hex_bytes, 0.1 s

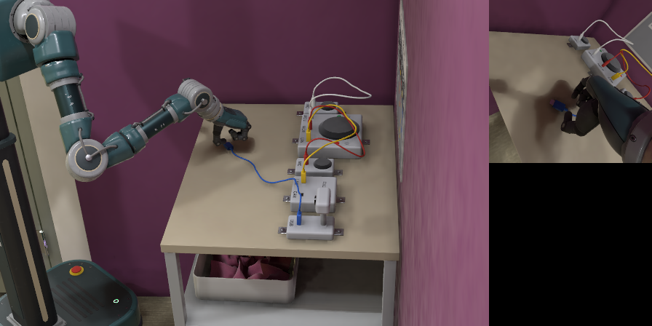R -106 1156 1915, -5 99 10, 90 0 43, 18, tips 16 24 107, 17 70 108, 6 43 74, -10 40 66, -22 39 59. Base. Camera 1981, -3 54 84, 100 6 0

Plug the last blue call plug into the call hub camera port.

8167FF8667F98097F1D06800800800800800800800800800800800800800800800800800800
